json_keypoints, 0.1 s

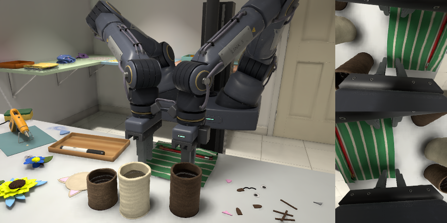R 542 -24 781, 0 0 -100, 100 -2 0, 24. L 543 95 781, 0 -1 -100, -100 2 0, 24. Base. Camera 1059 250 1105, -88 -36 -32, -38 92 1
{"right": {"points": [541.2, -24.3, 900.9, 519.9, -23.6, 780.8, 563.5, -24.4, 781.0]}, "left": {"points": [542.9, 95.4, 901.4, 520.8, 95.3, 781.4, 565.1, 94.3, 781.4]}, "base": [0.0, 0.0, 0.000]}

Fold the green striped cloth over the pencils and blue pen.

{"right": {"points": [542.0, -24.2, 899.2, 518.2, -23.5, 779.1, 566.8, -24.3, 779.3]}, "left": {"points": [543.6, 95.5, 898.7, 519.1, 95.4, 778.7, 568.3, 94.3, 778.7]}, "base": [0.0, 0.1, 0.000]}
